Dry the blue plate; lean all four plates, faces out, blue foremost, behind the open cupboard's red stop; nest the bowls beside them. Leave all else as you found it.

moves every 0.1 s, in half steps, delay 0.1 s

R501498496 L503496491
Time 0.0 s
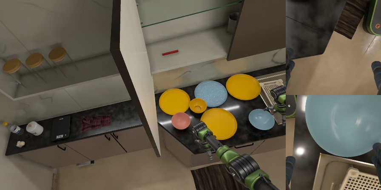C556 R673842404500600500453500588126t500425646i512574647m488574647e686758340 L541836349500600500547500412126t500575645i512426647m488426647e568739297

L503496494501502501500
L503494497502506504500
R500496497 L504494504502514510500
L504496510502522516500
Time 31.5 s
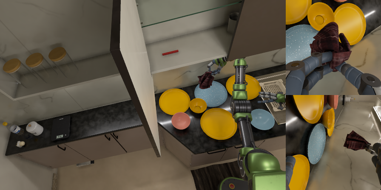C556 R651821431406523524473404488126t500425646i512574647m488574647e698835341 L570785474458591494415464539000t500507646i512492645m488494647e600781394

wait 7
L506518497503502494500
L514542500507504487500
L524582504509506476500
L534612508515510467500
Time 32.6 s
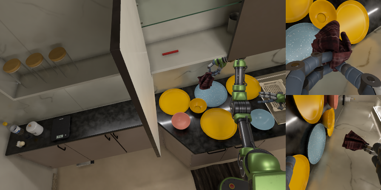C556 R651821431406523524473404488126t500425646i512574647m488574647e698835341 L571789474462592496414466539000t500507646i512492645m488494647e599783393

L538634509516510463500
L537644508516510463500
L528646505513508471500
L517646502508506480500
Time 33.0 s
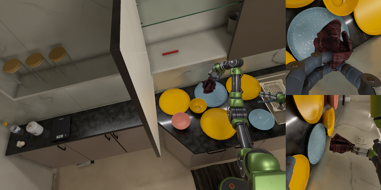C556 R651821431406523524473404488126t500425646i512574647m488574647e698835341 L577811476481598506411480542000t500507646i512492645m488494647e597798390

L510646498
L504646498
L503646497
L503642497
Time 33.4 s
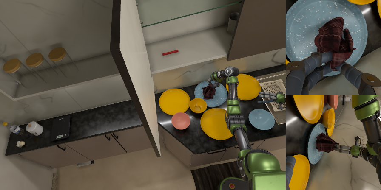C556 R651821431406523524473404488126t500425646i512574647m488574647e698835341 L579835477487599508411485543000t500507646i512492645m488494647e596812384

L501626496
L501606496
L504580496
L508558497
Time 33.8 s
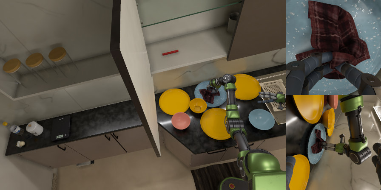C556 R651821431406523524473404488126t500425646i512574647m488574647e698835341 L579853477487599508411485543000t500507646i512492645m488494647e595819380

L517538502503502497500
L524522509506502494500
L519516521511502491500
L506514528515500493500
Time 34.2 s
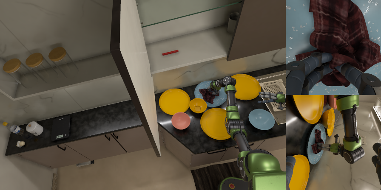C556 R651820430406523524473404488126t500425646i512574647m488574647e698835341 L582860478489599510411485543000t500507646i512492645m488494647e596821379

L481510529514498497500
L459510517509496503500
L448508494497494509500
L448508473488494513500
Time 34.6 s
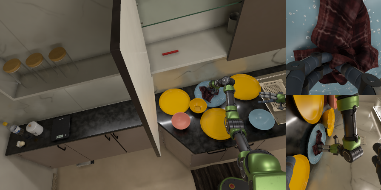C556 R651821431406523524474404488126t500425646i512574647m488574647e698835341 L579861482490598517411483541000t500507646i512492645m488494647e595820380

L465508453479496513500
L484506441473498511500
L510506440473502508500
L533506448476504502500
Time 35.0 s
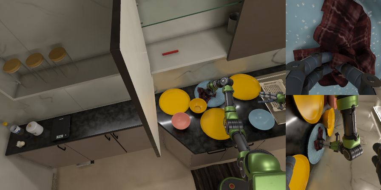C556 R651821431406523524473404488126t500425646i512574647m488574647e698835341 L574861476483598507411482541000t500507646i512492645m488494647e594821379

L553506465484506496500
L566506483493506490500
L572508502501506487500
L574508521508508483500
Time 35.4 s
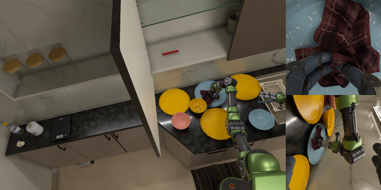C556 R651820431406523524473404488126t500425646i512574647m488574647e698835341 L582861471485599501412486545000t500507646i512492645m488494647e596822378

L569510541519508480500
L554510559528506479500
L525508576535502481500
L494508582538498483500
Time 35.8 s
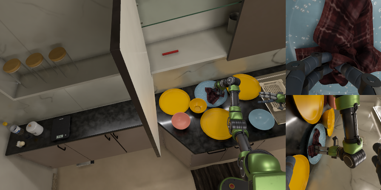C556 R651820430406523524474404488126t500425646i512574647m488574647e698835341 L592861478495599512412490547000t500507645i512492645m488494647e599821379

L455506576535494492500
L424506563530490498500
L403506538519488507500
L391506513507486513500
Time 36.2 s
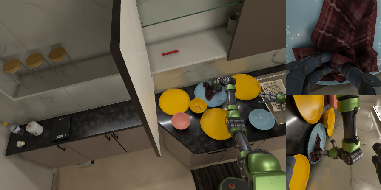C556 R651821431406523524474404488126t500425646i512574647m488574647e698835341 L586861491499596530410486542000t500507645i512492645m488494647e596818381

L393506482493486519500
L400508457482488522500
L418508433469490523500
L438506414462492522500
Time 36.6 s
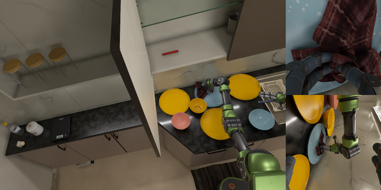C556 R651820431406523524473404488126t500425646i512574647m488574647e698835341 L570861489488596526409478536000t500507646i512492645m488494647e591817381

L466506402455494521500
L493504397452496518500
L523504398454500514500
L550504404456502508500
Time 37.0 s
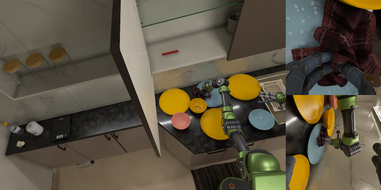C556 R651821431406523524473404488126t500425646i512574647m488574647e698835341 L564861474477597504411477539000t500507646i512492645m488494647e590821379

L573504420463506501500
L593504440472508492500
L604506469484508485500
L610506494497510480500
